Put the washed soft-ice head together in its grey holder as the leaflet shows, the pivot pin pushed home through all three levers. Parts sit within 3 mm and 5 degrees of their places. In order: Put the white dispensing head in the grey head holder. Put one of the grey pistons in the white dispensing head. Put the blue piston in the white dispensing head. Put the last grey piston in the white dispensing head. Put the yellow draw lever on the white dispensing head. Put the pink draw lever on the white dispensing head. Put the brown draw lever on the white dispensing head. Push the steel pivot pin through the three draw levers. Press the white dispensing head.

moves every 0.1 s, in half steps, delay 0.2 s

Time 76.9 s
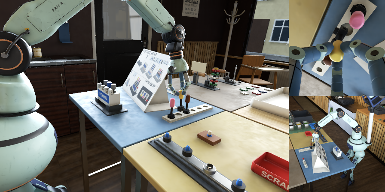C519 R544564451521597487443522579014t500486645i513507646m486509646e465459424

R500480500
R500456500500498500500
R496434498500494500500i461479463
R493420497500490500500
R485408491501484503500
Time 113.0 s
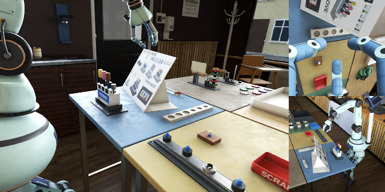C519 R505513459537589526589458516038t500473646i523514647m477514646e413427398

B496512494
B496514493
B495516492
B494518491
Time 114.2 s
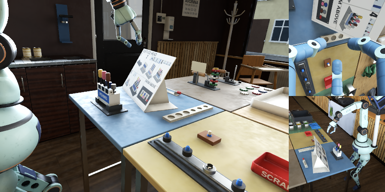C519 R488513464539589523590458508038t500473646i523514647m477514646e391427412

B490534483
B489535482
B489536482
B489537481
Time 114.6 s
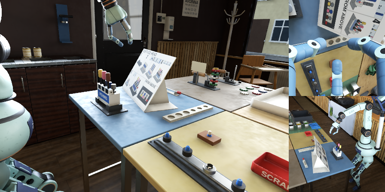C519 R478513468541589521591458503038t500473646i523514647m477514646e379427420

B488537481
B488538481
B488539481
B488540480
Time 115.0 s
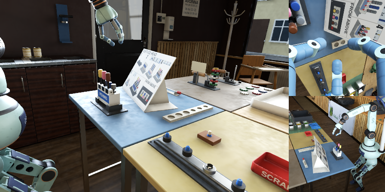C519 R469513472542589518591458498038t500473646i523514647m477514646e369427428

B488539480
B488539480
B488540480
B488540480
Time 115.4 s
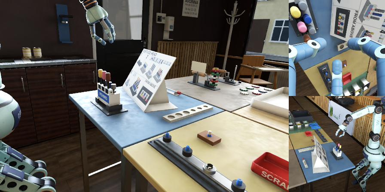C519 R458512477543589516590458493038t500473646i523514647m477514646e355427440

B488540480
B488539481
B488539481
B488538481
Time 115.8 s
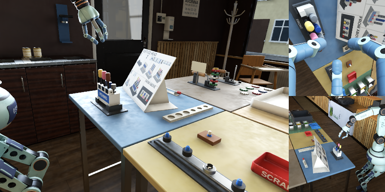C519 R446512484544589513590458487038t500473646i523514647m477514646e339427456

B488538481
B488537481
B489536482
B489535482
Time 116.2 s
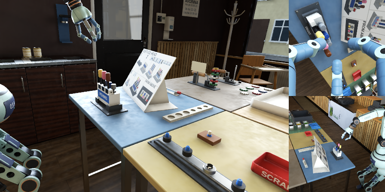C519 R436512491544589510589458482038t500473646i523514647m477514646e328427468

B490534483
B490532484
B490531485
B491529486
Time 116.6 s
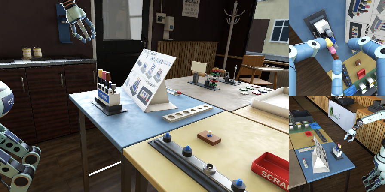C519 R428512497545589508588458477038t500473646i523514647m477514646e319427481

B492527486
B492525487
B492523488
B493522489
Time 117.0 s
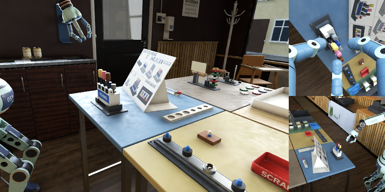C519 R421512503545589506587458473038t500473646i523514647m477514646e311427491

B494520490
B495518491
B495516492
B495513493
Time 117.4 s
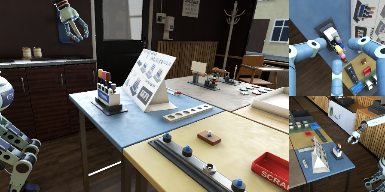C519 R416512507545589505586458470038t500473646i523514647m477514646e306427498

B496511495
B497509496
B498507497
B499504498
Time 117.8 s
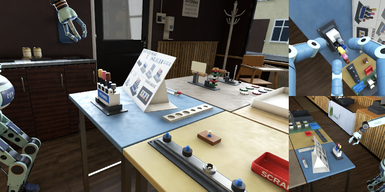C519 R414512510545589504585458469038t500473646i523514647m477514646e303427503

hold
B500501499
B501503497
B503505495
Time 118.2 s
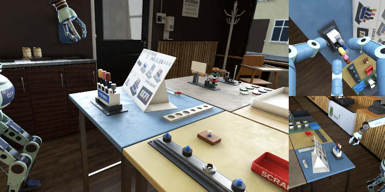C519 R413512510545589504585458469038t500473646i523514647m477514646e303427504

B505507493
B506509491
B507512489
B508514487
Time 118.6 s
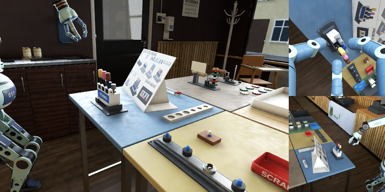C519 R414512511545589503585458467038t500473646i523514647m477514646e304427506

B509516485
B511518483
B512519481
B513521479
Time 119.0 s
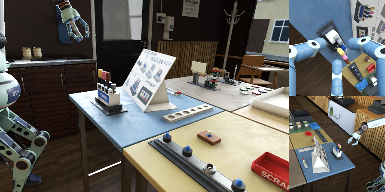C519 R417512513546589501583458464038t500473646i523514647m477514646e306427512

B514524477
B516525476
B517526474
B517528472
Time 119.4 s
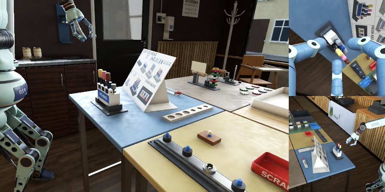C519 R422512516546589498580458457038t500473646i523514647m477514646e312427525

B518530471
B519531470
B521532469
B522534467
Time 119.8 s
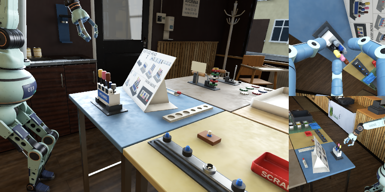C519 R428512519545589494576458450038t500473646i523514647m477514646e319427538

B522535466
B522535465
B523536464
B524537464
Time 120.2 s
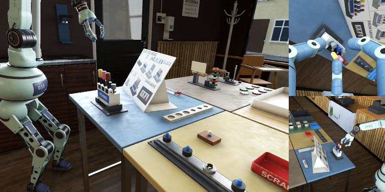C519 R435512522544589490571458444038t500473646i523514647m477514646e326427548

R502500499 B524539463
B524538463
B525539462
B525539462
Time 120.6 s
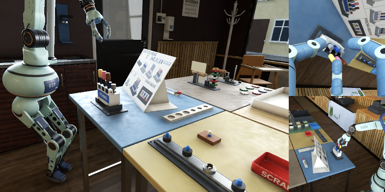C519 R443512524543589485564458436038t500473646i523514647m477514646e338427563

B525539462
B525539461
B525539461
B525539462
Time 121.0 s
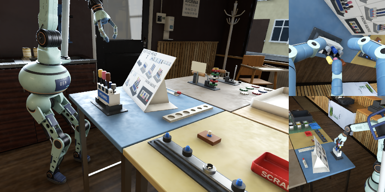C519 R453512526540589479555458428038t500473646i523514647m477514646e356427579

B524539462
B524538463
B523537464
B523536464
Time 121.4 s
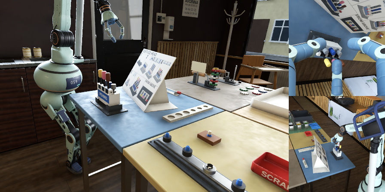C519 R461512527538589475548458423038t500473646i523514647m477514646e368427588

B522535466
B522534466
B521534467
B520532469
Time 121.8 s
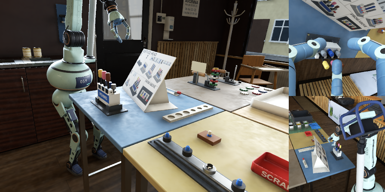C519 R470512526535589471538458418038t500473646i523514647m477514646e388427599

B520531470
B519530471
B517528472
B516526474
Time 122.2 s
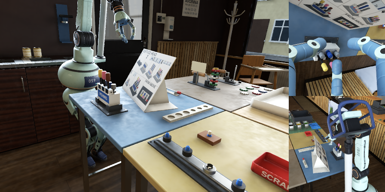C519 R478512525532589467530458414038t500473646i523514647m477514646e403427605

B515525476
B514523478
B513521480
B512519481
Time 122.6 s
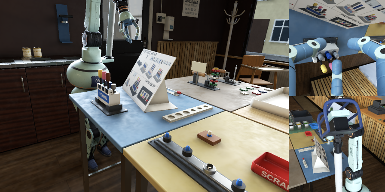C519 R483512523529589465524458412038t500473646i523514647m477514646e414427609

B511518483
B510516485
B508513487
B506511489
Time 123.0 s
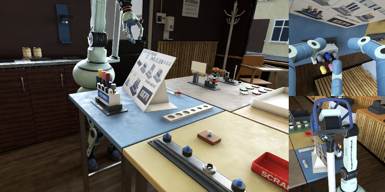C519 R487512522528589464519458411038t500473646i523514647m477514646e421427611

B505509492
B504507494
B503504496
B502502497
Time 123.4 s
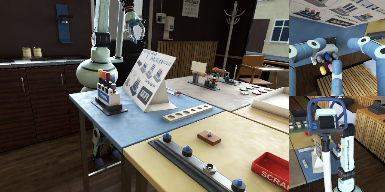C519 R489512521526589463517458411038t500473646i523514647m477514646e427427613

hold
hold
hold
R520498500
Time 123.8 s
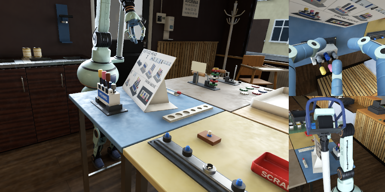C519 R489512521526589463516458411038t500473646i523514647m477514646e428427613

R543496503502502501500
R563496503504508500500
R577496505506514501500
R586500505509522500500
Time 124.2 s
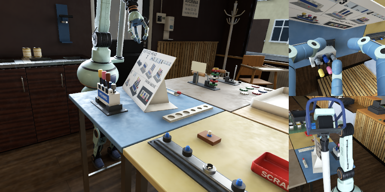C519 R496512521525590463515459410038t500473646i523514647m477514646e430427611

R590506505512528499500
R586514505513530500500
R582518505513530500500
R577526505513530500500
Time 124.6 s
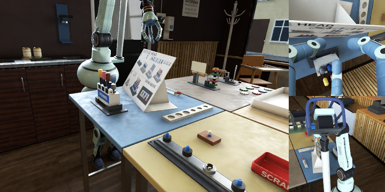C519 R514512522518592466498466406038t500473646i523514647m477514646e440431602

R575534504513530500500
R569542504513528500500
R563546503513528500500
R556552502512528499500
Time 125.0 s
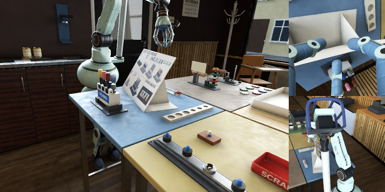C519 R531519523510596472476475406038t500473646i523514647m477514646e455439593

R550558502512528499500
R544562501512528499500
R538564500513526500500
R532568502513526500500
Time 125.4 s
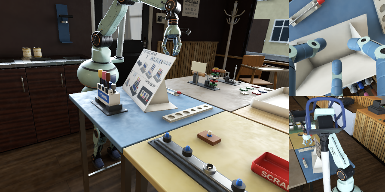C519 R543531524505598480456484412038t500473646i523514647m477514646e468450585

R526568501512528499500
R522568499512526499500
R518568500512526499500
R513572500511526501500
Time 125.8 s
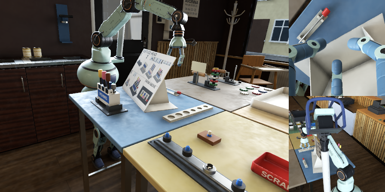C519 R550548525501600490437493423038t500473646i523514647m477514646e480465578

R512572499509524500500
R510576498509520500500
R507576499507516499500
R503568499504510500500
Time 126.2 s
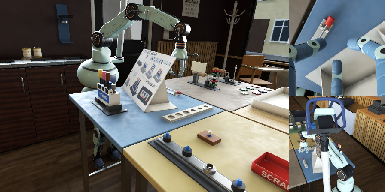C519 R553564525499600498424498435038t500473646i523514647m477514646e485476574

R500558500
R502544501
R502532501
R500514500
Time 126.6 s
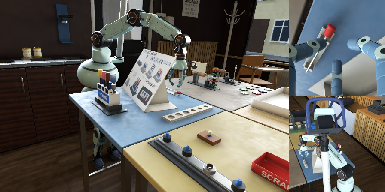C519 R553576525499600500421499439038t500473646i523514647m477514646e487482572

hold
hold
hold
Rt500486500i492495500m508495500
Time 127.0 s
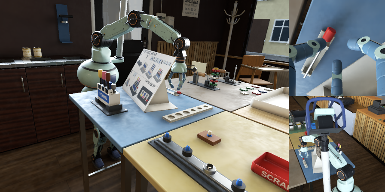C519 R553579525499600500421499439038t500473646i523514647m477514646e488484571

Ri491494501m509494501
Ri491494501m509494501
Ri489494500m510494500
Ri491495499m509495499
hold
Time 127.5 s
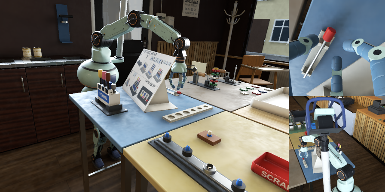C519 R553579525499600500421499439035t500460647i516509648m484509648e488484571

hold
hold
hold
R503512499
R504522495501502498500
